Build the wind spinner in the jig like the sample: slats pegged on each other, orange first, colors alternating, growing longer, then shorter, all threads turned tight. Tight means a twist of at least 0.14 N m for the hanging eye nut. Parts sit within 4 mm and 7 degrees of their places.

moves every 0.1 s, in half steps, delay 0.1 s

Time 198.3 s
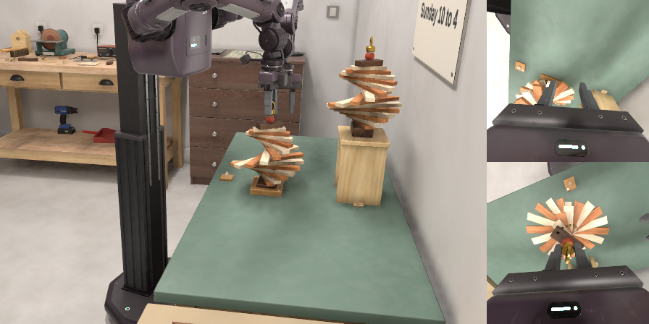C520 R520592617500600500542500591025e470507566 L534603662503599483598500518045e542511742

R499500497502508501500
hold
hold
hold
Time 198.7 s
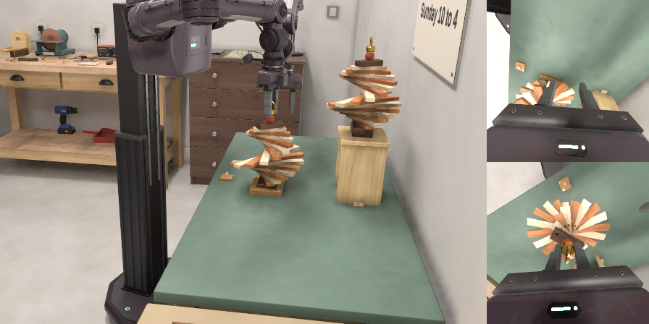C520 R520592617499600501548500588025e470511565 L534603662503599483598500518045e542511742

hold
R498500499500498500512
hold
hold
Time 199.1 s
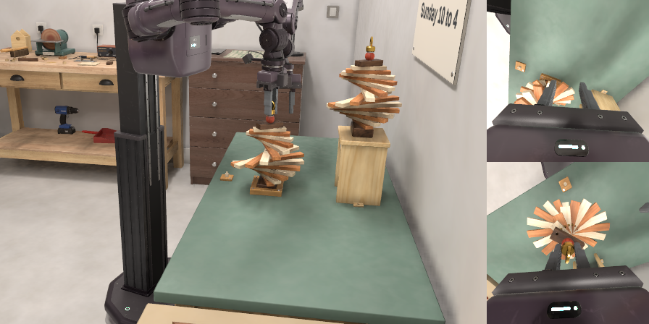C520 R520592617499600500547500588030e470511565 L534603662503599483598500518045e542511742

hold
R496498502498490499500
R495498504498450499500e498450515
R495498504500408500500e493420524
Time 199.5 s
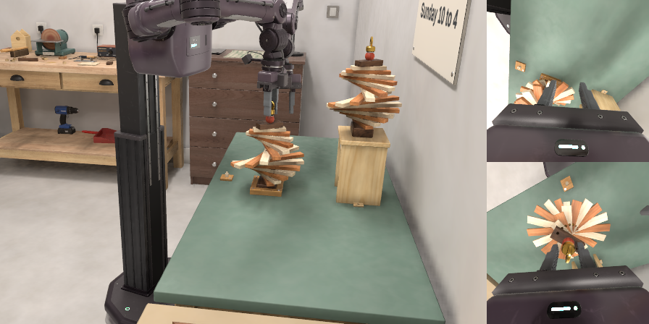C520 R520592617500600500532500595037e470506566 L535604662503599484598500518045e542511742

R497496501500390500500e495442520
R497498501500388500500
R497500501500388500500e499480509
R498500499500388500500
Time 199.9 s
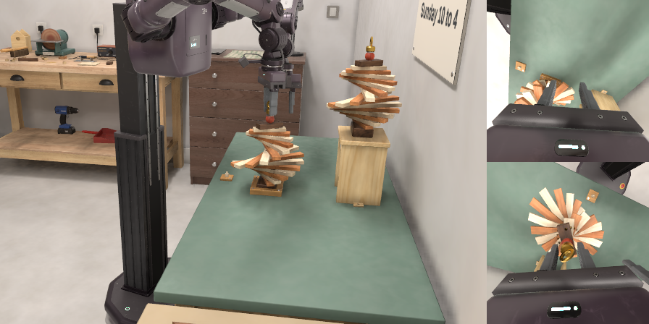C520 R520592617500600500450500587037e469497570 L534603662503599483598500518045e542511742

R498498499500388500500
R497498501500388500500
R496498502500386500500
R496498500500386500500
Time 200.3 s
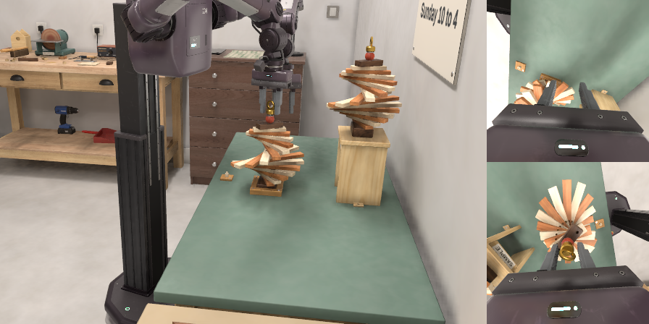C520 R520592617500600500402500519037e469494571 L534604662503599483598500518045e542511742

R497498501500388500500e499480513
R497500501500388500500
R499498502501388498500e500478516
R497498501500388500500
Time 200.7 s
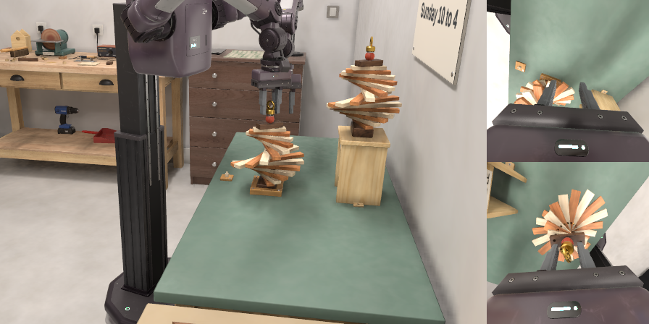C520 R520592617500600500421500438037e468489574 L535603662503599483598500518045e542511742

R496498500500388500500
R498500499500386500500e501478519
R498500499500386500500e501486514
R497498501500388500500
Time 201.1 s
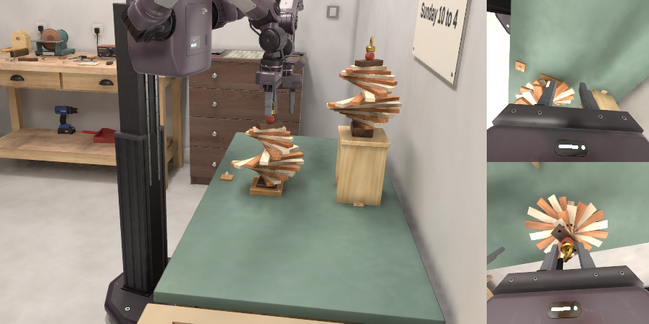C520 R520592617500600499496499400037e467485578 L534604662503599483598500518045e542511742

R497498501502388501500e503502499
R497498501500388500500e505506496
R497500501501388498500
R497500501501388498500e501500503
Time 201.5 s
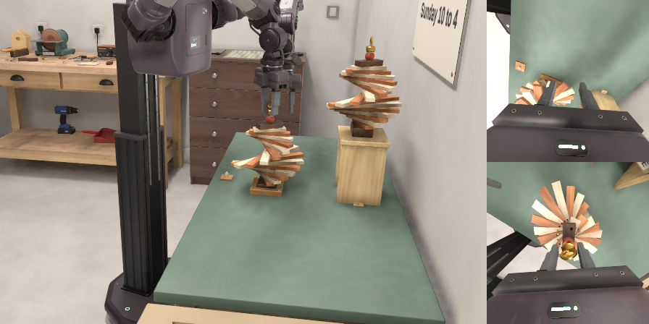C520 R520592617500600500573500432037e467484578 L535603662503599483598500518045e542510742

R497498501500386500500e504508498
R497498501500386500500e505506499
R500498500500388500500e504504500
R498500499500388500500
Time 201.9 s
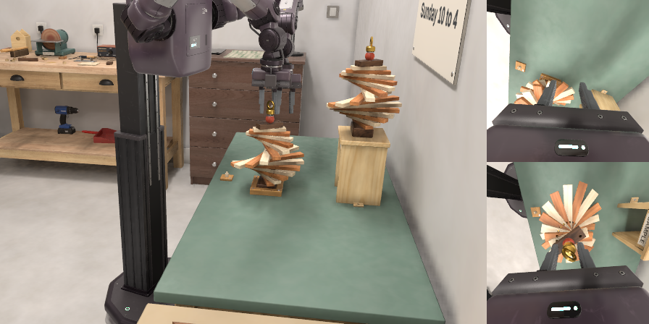C520 R520592617500600500600500500037e467484577 L534603662503599483598500518045e542510742

R497500501500388500500
R497498501500398500483
R497498501500440500500
R497498501500480500500
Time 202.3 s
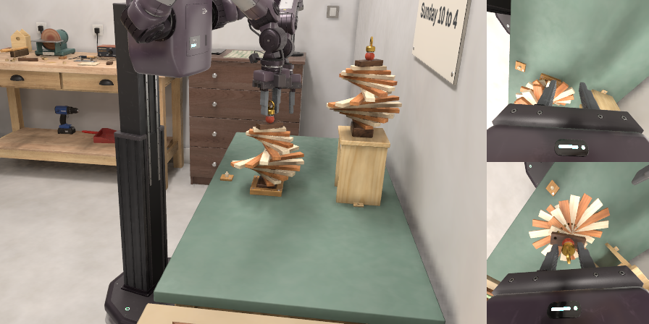C520 R520592617500600500570500571037e467481580 L534603662503599483598500518045e542511742

hold
hold
hold
hold
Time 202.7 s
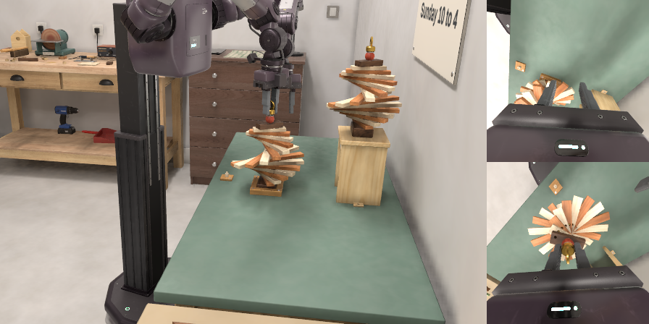C520 R520592617500600500569500572025e467481580 L535603662503599483598500518045e542511742

hold
R496498500500512500492
R496498500500554500500
R498500499500592500500
R498500499500610500500e506522485
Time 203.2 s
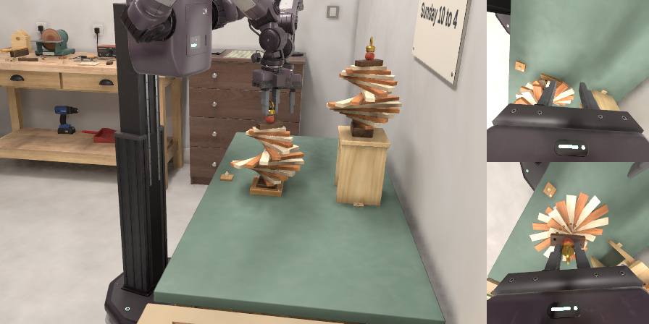C520 R520592617500600500591500542025e467484578 L535603662503599483598500518045e542511742

R497500498500612500500
R496500500500612500500
R496500500500614500500
R496500500499614502500
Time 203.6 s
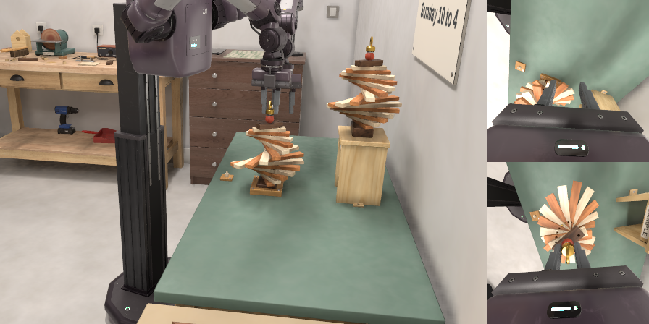C520 R520592617500600500591500458025e468489574 L535603662503599483598500518045e542511742

R496500500499612502500e508520491
R496500500500612500500
R496500500500612500500
R496500500500612500500
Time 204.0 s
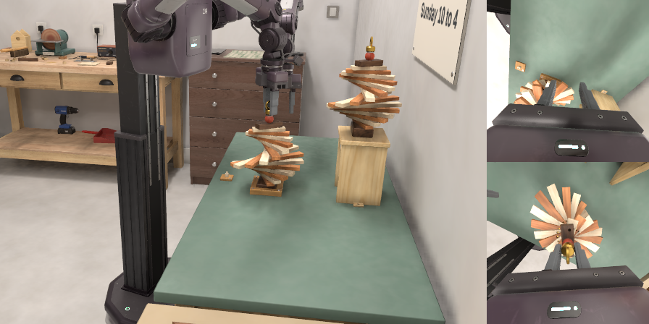C520 R520592617500600500528500404025e468494571 L535603662503599483598500518045e542511742

R497500501500612500500e506518494
R497500501500614500500
R497500501499614502500
R497500501499612502500e506504501
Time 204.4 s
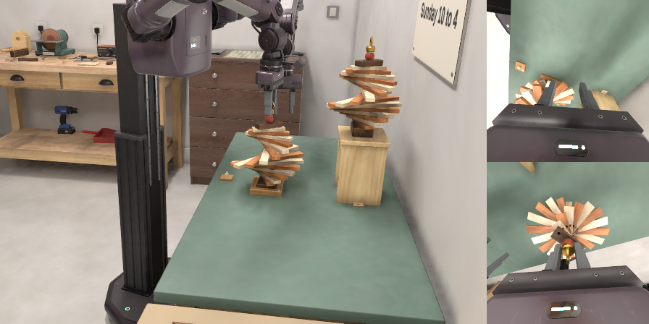C520 R520592617500600500455500411025e468497569 L534604662503599483598500518045e542511742

R497500501500612500500e504494505
R496500502500612500500e503500502
R496500502500614500500e504498505
R497500501500614500500
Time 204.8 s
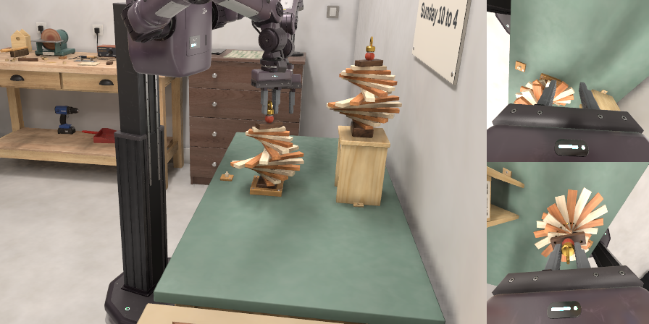C520 R520592617500600500403500476025e469498569 L534604662503599483598500518045e542510742

R497500501500612500500e504506500
R497500501502612501500e503496506
R497500501500612500500
R496500502500614500500e504500505
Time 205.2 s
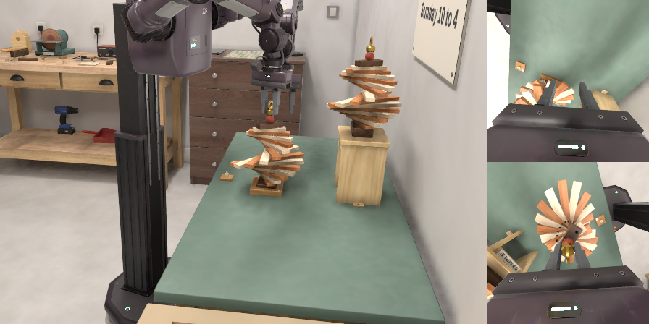C520 R520592617500600500425500566025e469498569 L534604662503599483598500518045e542511742

R497500501500614500500e504496505
R497500501500612500500
R497498501500604500500
R497498501502576501500e504512498
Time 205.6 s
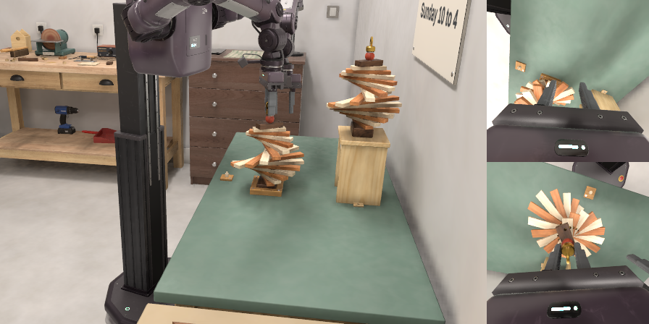C520 R520592617500600500490500599025e469499569 L534603662503599483598500518045e542510742

R497498501500550500500
R497498501500538500500
R497498501500534500500
R497498501500534500500
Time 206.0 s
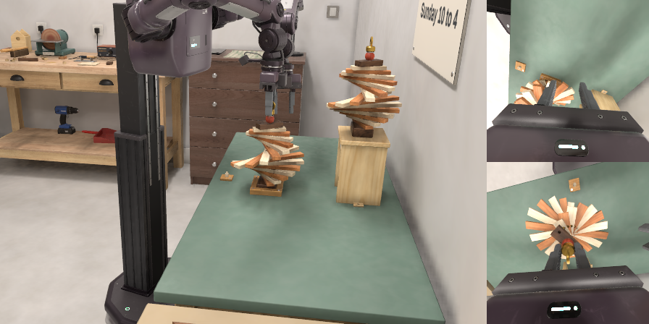C520 R520592617500600500532500595025e469501568 L534603662503599483598500518045e542511742

R500498500500532500500e510554487
R499498497500524500500e509576480
hold
R498500499500502500500
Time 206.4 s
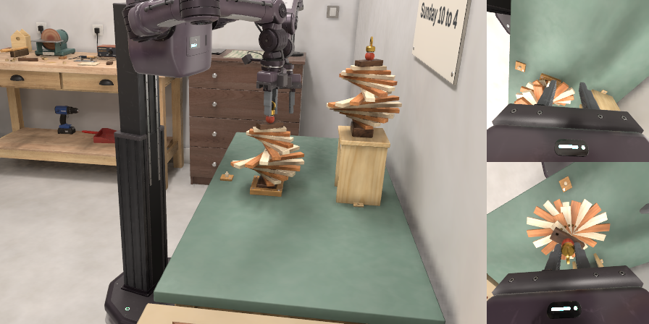C520 R520592617500600500548500588025e470511565 L535603662503599483598500518045e542510742

R497500501
hold
hold
R498500499500500500512
hold
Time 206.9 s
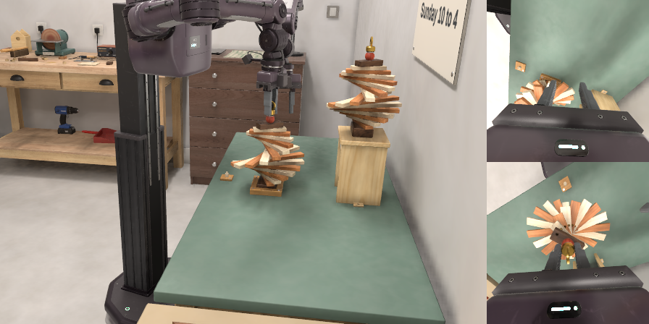C520 R520592617500600500548500588025e470511565 L534603662503599483598500518045e542511742

hold
hold
R497498501500498500500
R495498504500466500500e499468509
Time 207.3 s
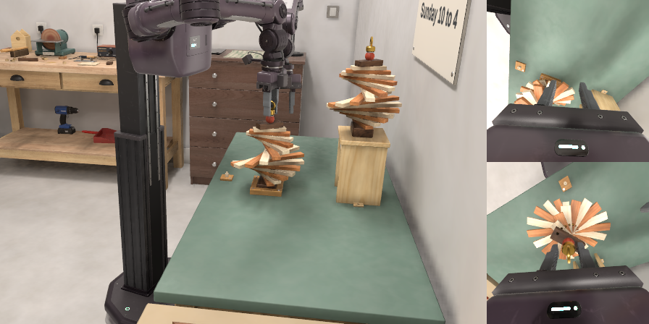C520 R520592617500600500547500588037e470511565 L535604662503599483598500518045e542511742

R495498504500420500500e496426523
R496498502498396499500e496432523
R497498501500390500500
R497498501500386500500e500478512
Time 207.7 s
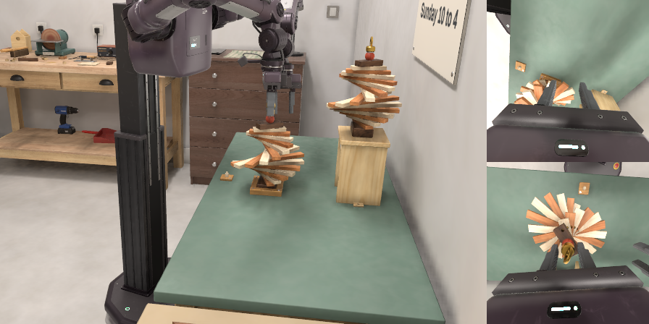C520 R520592617500600500479500598037e469499569 L534603662503599483598500518045e542510742

R498498499500386500500
R498498499500388500500e500480512
R497500501500388500500
R497498501500388500500
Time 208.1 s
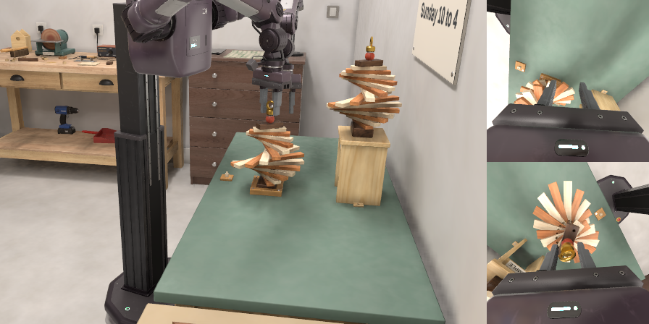C520 R520592617500600500412500547037e469495571 L535604662503599483598500518045e542511742

R497498501500388500500
R497498501501388498500
R497500501500388500500
R498498499500386500500e502478517
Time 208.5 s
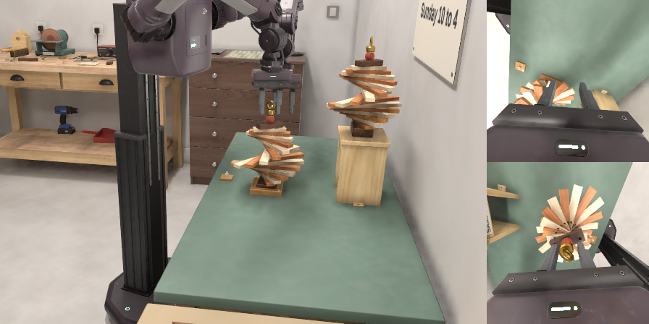C520 R520592617500600500407500464037e468491573 L534603662503599483598500518045e542511742

R498500499500386500500
R497498501500388500500
R496498502500388500500e501476519
R497498501501388498500
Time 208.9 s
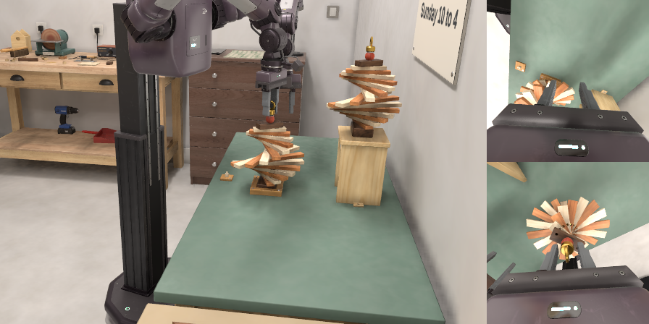C520 R520592617500600500467499406037e468486577 L534603662503599483598500518045e542510742

R497498501500388500500e501496505
R497500501500388500500
R498500499502388501500e503504499
R498498499500386500500
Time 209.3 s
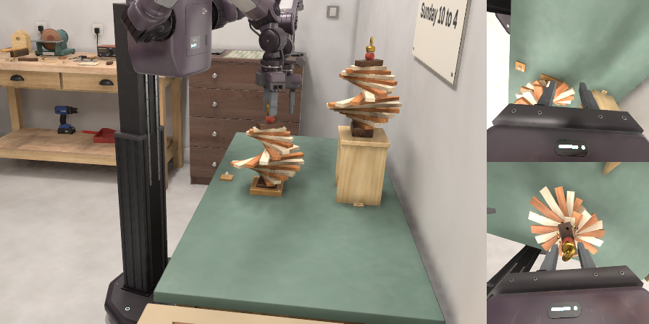C520 R520592617499600500549500413037e467485577 L534604662503599483598500518045e542511742

R497498501501386498500e502498504
R497498501500388500500e503508495
R497500501500388500500
R498500499500388500500e504504500
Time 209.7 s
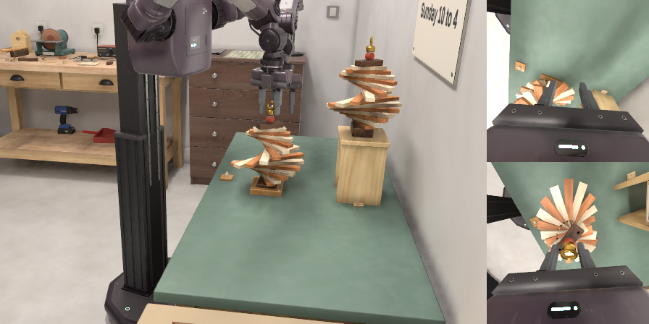C520 R520592617500600500595500470037e467485577 L534604662503599483598500518045e542511742

R497498501500388500500
R497498501500388500500
R497498501500388500483
R497500501500420500500
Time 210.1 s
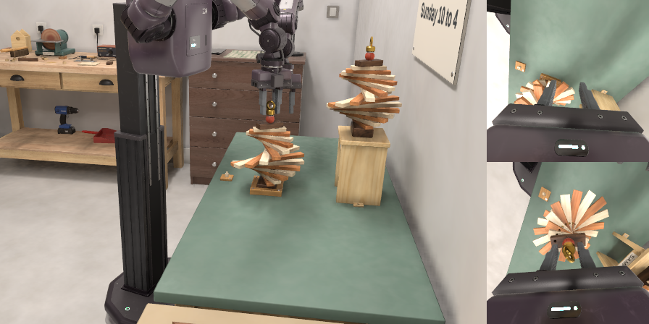C520 R520592617500600500579500561037e467482580 L535603662503599483598500518045e542511742

R497498501500466500500
hold
hold
hold
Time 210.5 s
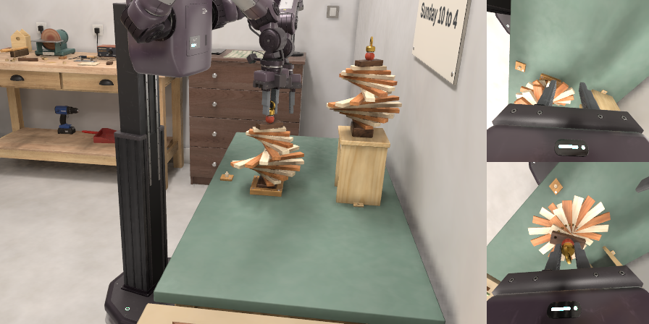C520 R520592617500600500569500573025e467481581 L535604662503599483598500518045e542511742

R497500501500502500500
R497500501500536500493
R496500500500582500504
R497500498500606500500
R497500498500612500500 L498498499
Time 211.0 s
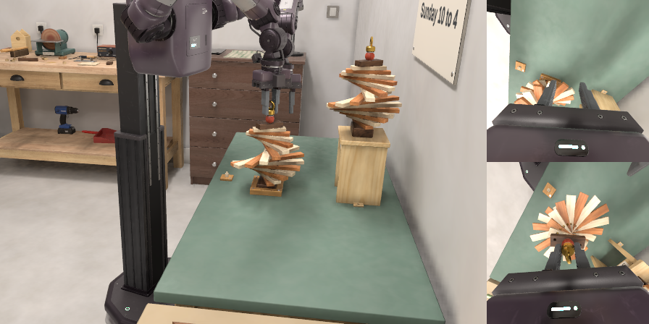C520 R520592617500600500587501549025e467483579 L534603662503599483598500518045e542511742

R497500498500612500500
R496500500500612500500e505522487
R496500500500612500500
R496500500500612500500
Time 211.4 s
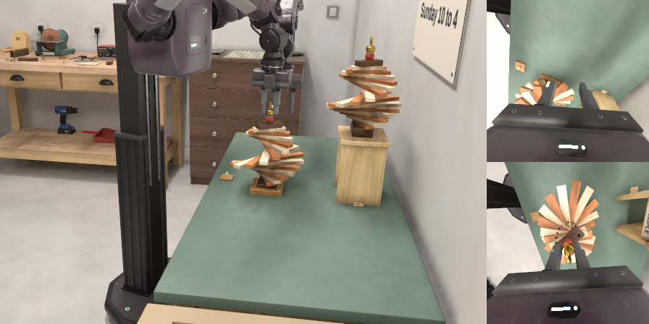C520 R520592617500600500590500457025e468490574 L535603662503599483598500518045e542511742

R496500500500614500500
R497500501500614500500e507520492
R498500499499612502500
R496500500499612502500
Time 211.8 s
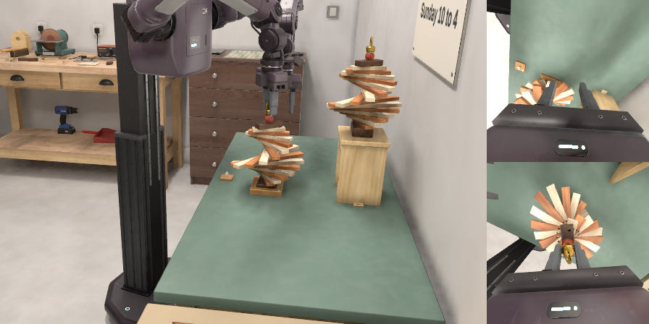C520 R520592617500600500526500403025e469495571 L535603662503599483598500518045e542511742

R496500500500614500500
R497500501500612500500e506520494
R497500501500612500500e504506500
R497500501500612500500e504498505
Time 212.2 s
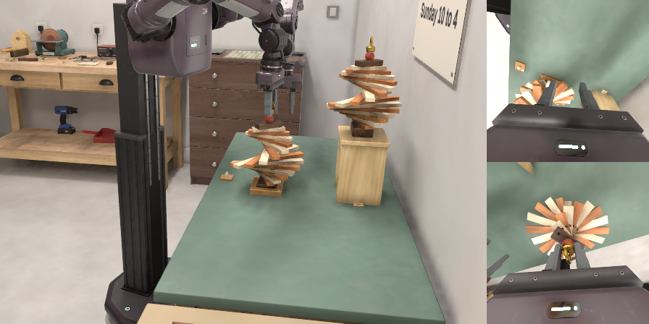C520 R520592617500600500444500417025e469498569 L535603662503599483598500518045e542511742

R497500501499614502500
R497500501499614502500e506498506
R497500501499612502500e505494507
R496500502500612500500
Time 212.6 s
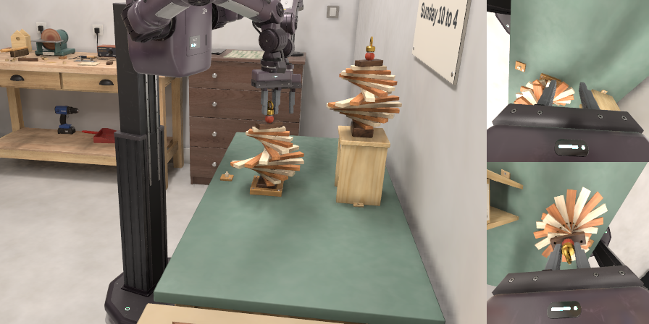C520 R520592617500600500401500489025e469498569 L535603662503599483598500518045e542511742

R496500502500614500500e505502503
R497500501500612500500
R497500501500612500500e504500505
R497500501500614500500e503494506
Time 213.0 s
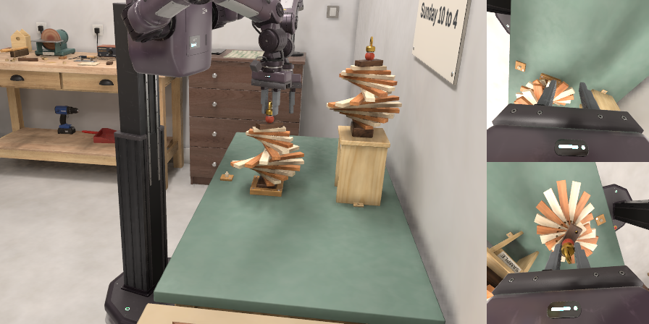C520 R520592617500600500427500568025e469498569 L535603662503599483598500518045e542511742

R497500501500614500500
R497498501500612500500e505516496
R497498501500588500500
R497498501500558500500
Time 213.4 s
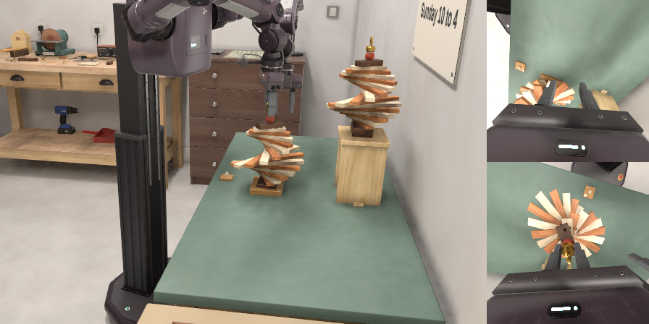C520 R520592617500600500501500600025e469500568 L535603662503599483598500518045e542511742

R497498501500540500500
R497498501500534500500
R497498501500534500500
R499498502500534500500e507530492
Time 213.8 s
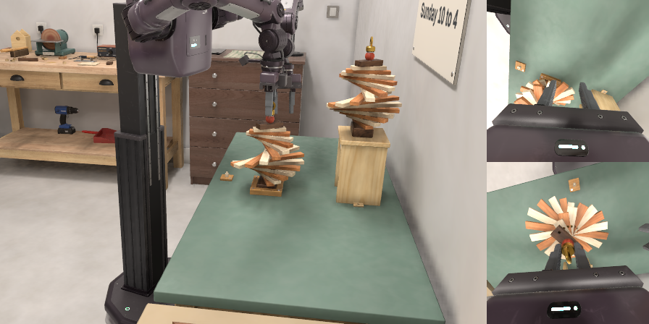C520 R520592617500600500532500595025e469502567 L535603662503599483598500518045e542510742

R498500499500528500500e508568482
R499500497500516500500e506558485
hold
R498500499
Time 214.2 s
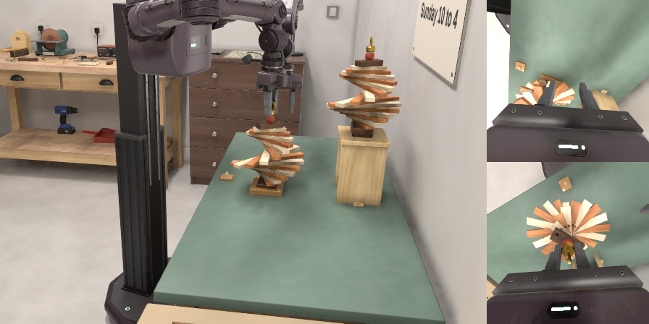C520 R520592617500600500548500588025e470512565 L535603662503599483598500518045e542510742

hold
R498500499500500500512
hold
hold
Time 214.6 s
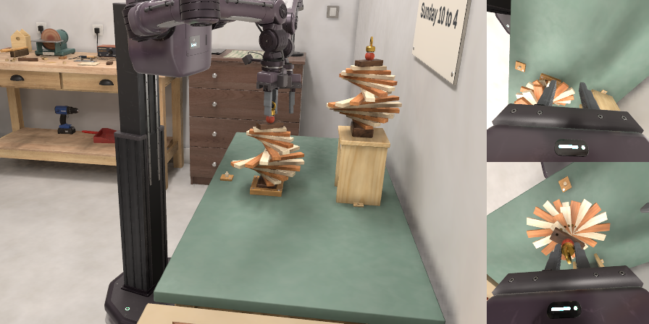C520 R520592617500600500548500588025e470512565 L535603662503599483598500518045e542510742

hold
hold
hold
R496498502500486500500e501490503
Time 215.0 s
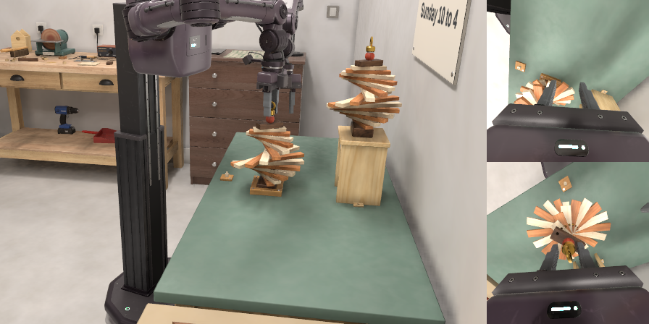C520 R520592617500600500548500588037e470512565 L535603662503599483598500518045e542510742

R495498504498446499500e500450516
R495498504498410499500e498426527
R496496502500394500500e495444520
R497498501502392501500
